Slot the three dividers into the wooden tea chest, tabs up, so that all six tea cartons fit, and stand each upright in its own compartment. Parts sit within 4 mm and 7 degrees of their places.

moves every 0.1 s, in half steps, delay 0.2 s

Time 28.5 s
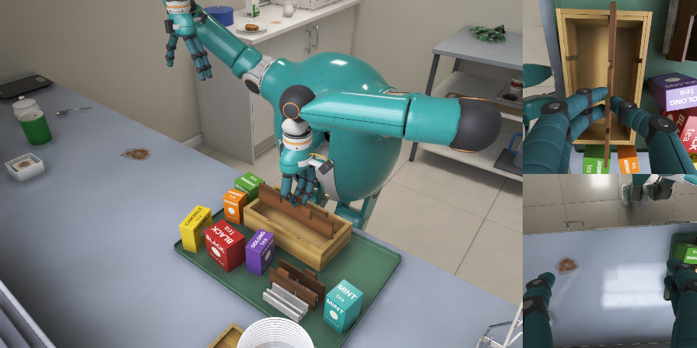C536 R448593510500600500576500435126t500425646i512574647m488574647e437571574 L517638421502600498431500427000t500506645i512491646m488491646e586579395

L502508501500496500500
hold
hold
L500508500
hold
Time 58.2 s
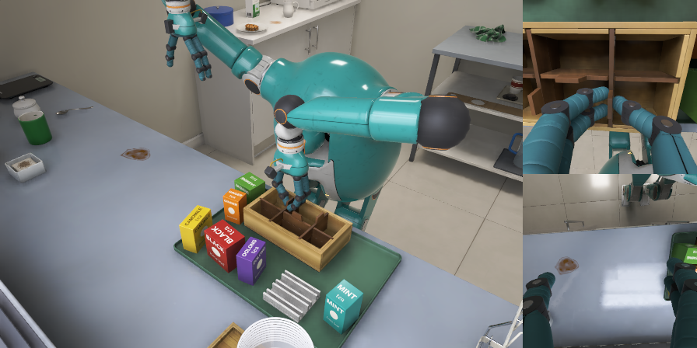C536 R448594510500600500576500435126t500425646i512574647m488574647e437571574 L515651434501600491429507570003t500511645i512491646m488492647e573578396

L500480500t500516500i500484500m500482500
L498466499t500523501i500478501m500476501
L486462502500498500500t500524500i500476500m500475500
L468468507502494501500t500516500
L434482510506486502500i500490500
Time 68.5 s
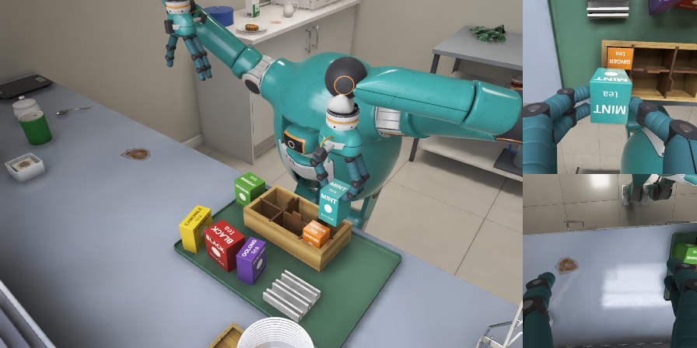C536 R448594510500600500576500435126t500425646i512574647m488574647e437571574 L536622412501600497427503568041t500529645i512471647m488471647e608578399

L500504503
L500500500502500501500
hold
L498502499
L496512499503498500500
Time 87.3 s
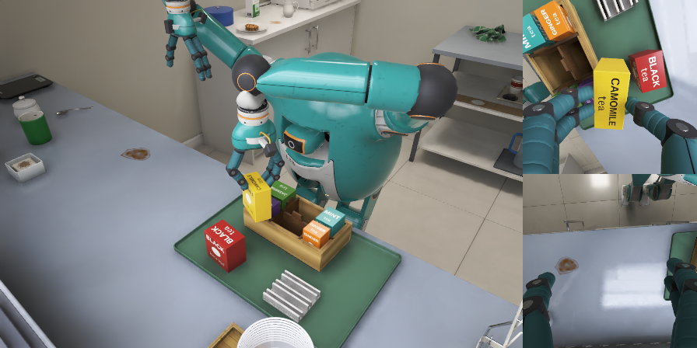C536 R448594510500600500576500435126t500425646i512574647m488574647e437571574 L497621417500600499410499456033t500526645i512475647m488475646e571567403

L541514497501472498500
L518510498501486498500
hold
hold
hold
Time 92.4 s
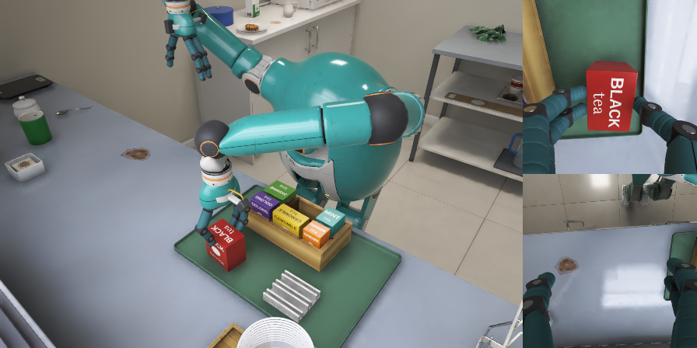C536 R448594510500600500576500435126t500425646i512574647m488574647e437570574 L476646406500600500426500433051t500535646i512466647m488467647e551579403

L542406520500498500500i500509499
L567420530501496498500
L588452538501494498500m500509498e583462497
L601482544501494498500e595472494
L604496547501494498500
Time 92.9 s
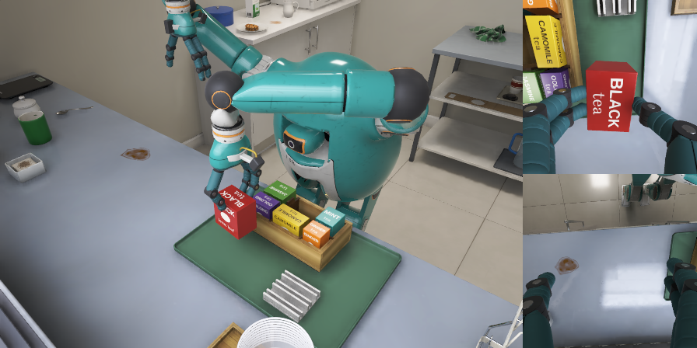C536 R448594510500600500576500435126t500425646i512574647m488574647e437570575 L485623410500600500427500431049t500533645i512467647m488467647e560568405

L603498548501494498500
L598500545
L587502540501496498500
L562510529504496498500
L539516518
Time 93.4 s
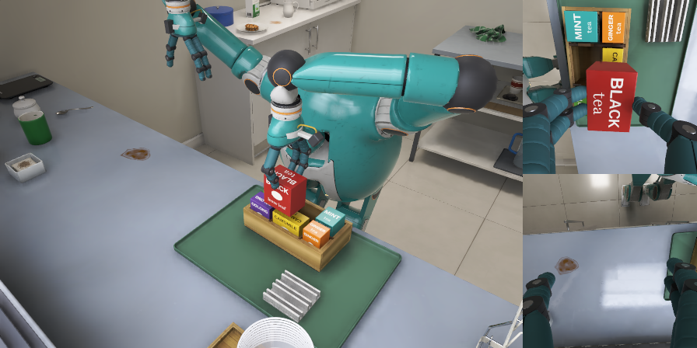C536 R448594510500600500576500435126t500425646i512574647m488574647e437571574 L513621422500600500431500428049t500533645i512468647m488468647e585564403

L517512507501498498500
L503504502
hold
hold
L500510500501502498500e499496502
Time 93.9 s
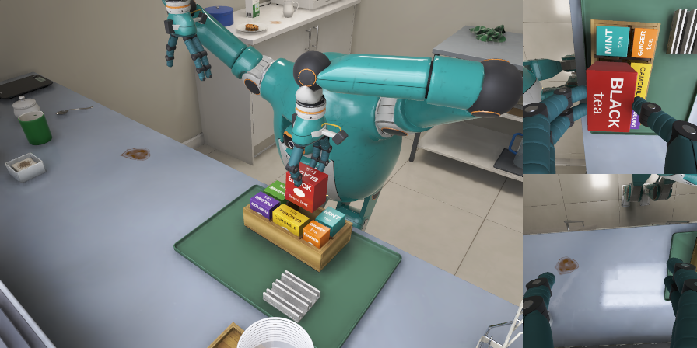C536 R448594510500600500576500435126t500425646i512574647m488574647e437571574 L523624426501600501433501426049t500533645i512468647m488468647e594566402

L502520501
L502528501
L502536501
L502544504496500502500
L504550505494500505500
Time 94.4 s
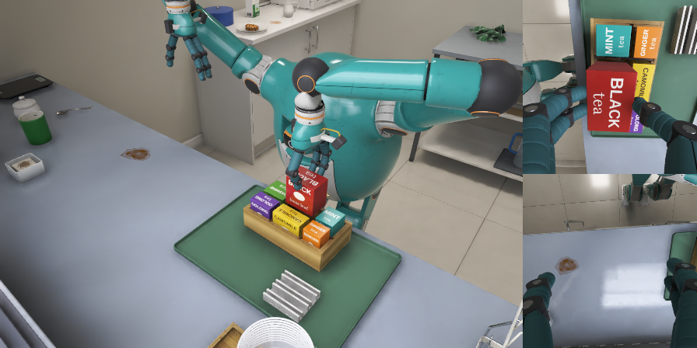C536 R448594510500600500576500435126t500425646i512574647m488574647e437570574 L523628427501600501432502427049t500533645i512468647m488468647e593566402

L504548505494500505500
L505540503494500505500
L502530501
L500522500
L500516500
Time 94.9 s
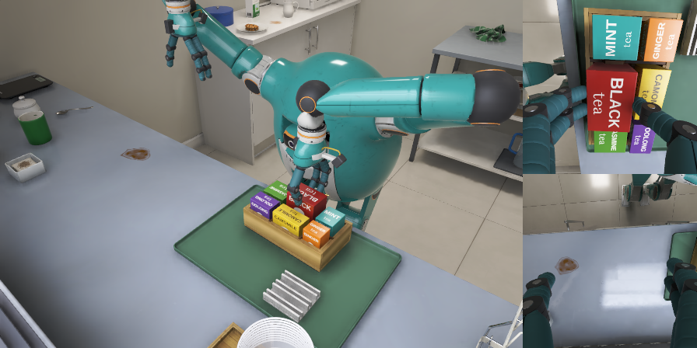C536 R448594510500600500576500435126t500425646i512574647m488574647e437570574 L524640428498600497432496427049t500533645i512468647m488468647e593569400

L500510500
hold
hold
hold
Lt500495499i500504499m500504499
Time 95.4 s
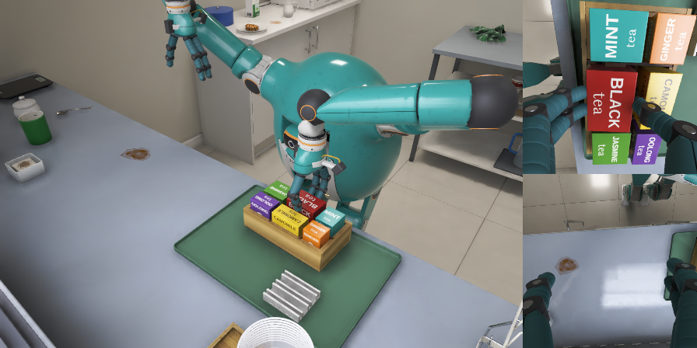C536 R448594510500600500576500435126t500425646i512574647m488574647e437570574 L524644427497600496432495427049t500534645i512468647m488468647e592571399

L502500501t500499500i500501500m500500501
L502498501t500502500i500498500m500499500
L502494504t500503500i500497500m500497500
L500484503t500504500i500496500m500496500e508488506
L502470501t500505500i500495500m500495500
L511450498
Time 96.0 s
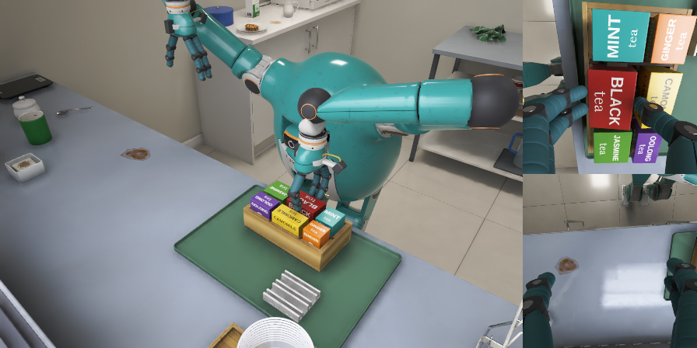C536 R448594510500600500576500435126t500425646i512574647m488574647e437570574 L524643428497600496432495427054t500537646i512465647m488466647e592571399

L522432496503500500500t500502500
L535424495504500498500
L542424496505500496500
L537436497505500496500e535506505
L530452496
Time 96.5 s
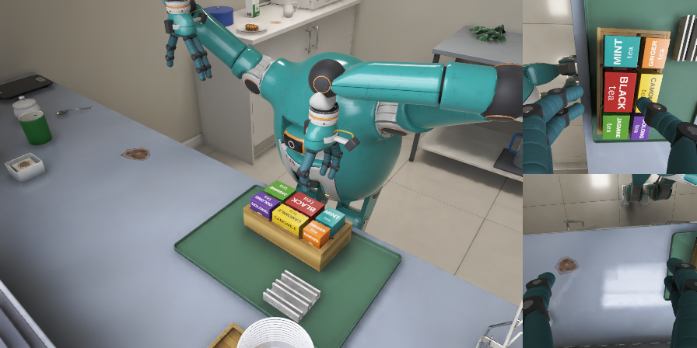C536 R448594510500600500576500435126t500425646i512574647m488574647e437571574 L530626427498600498432497427062t500540646i512461647m488461647e600568402

L517476497502500497500
hold
hold
hold
hold
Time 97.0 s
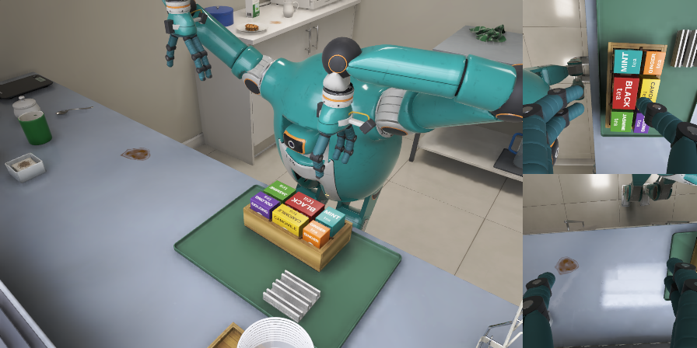C536 R448594510500600500576500435126t500425646i512574647m488574647e437570574 L535618427500600501432500427062t500540646i512461647m488461647e606569404

hold
hold
hold
hold
hold
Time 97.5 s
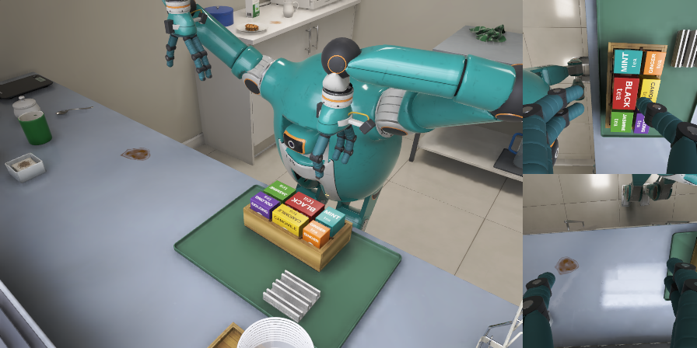C536 R448594510500600500576500435126t500425646i512574647m488574647e437570574 L535618427500600501432500427062t500540646i512461647m488461647e606569403

hold
hold
hold
hold
hold
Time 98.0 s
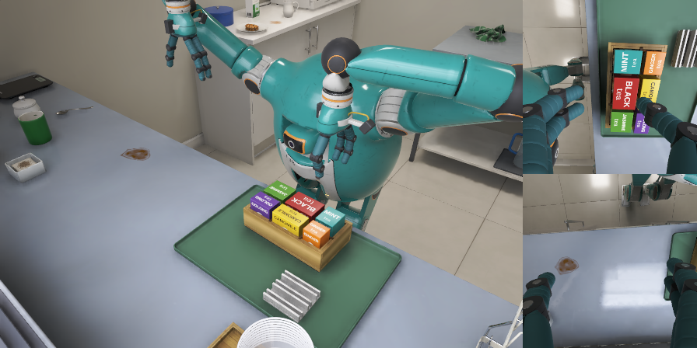C536 R448594510500600500576500435126t500425646i512574647m488574647e437570574 L535618427500600501432500427062t500540646i512461647m488461647e606569403

done
